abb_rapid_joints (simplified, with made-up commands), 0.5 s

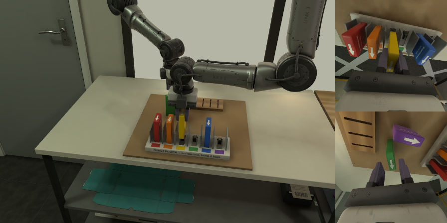R joints -15 44 -73 117 -3 -71 -57, 30 -179 136, 0 0 -100, 70 72 0, 37. L joints 6 11 -74 97 9 -88 -81, 181 -32 143, 0 0 -100, -42 91 0, 19. Torso joints 650. Base. Camera 888 405 692, -69 -49 -54, -57 82 -1
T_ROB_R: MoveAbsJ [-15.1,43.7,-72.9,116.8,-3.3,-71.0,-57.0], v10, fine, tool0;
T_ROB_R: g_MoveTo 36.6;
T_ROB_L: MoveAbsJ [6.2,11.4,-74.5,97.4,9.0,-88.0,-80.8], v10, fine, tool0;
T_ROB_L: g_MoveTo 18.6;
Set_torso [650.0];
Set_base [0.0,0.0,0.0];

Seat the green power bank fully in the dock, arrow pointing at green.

T_ROB_L: MoveAbsJ [5.4,11.3,-73.9,96.1,8.2,-86.6,-81.5], v20, fine, tool0;
T_ROB_L: g_MoveTo 0.0;
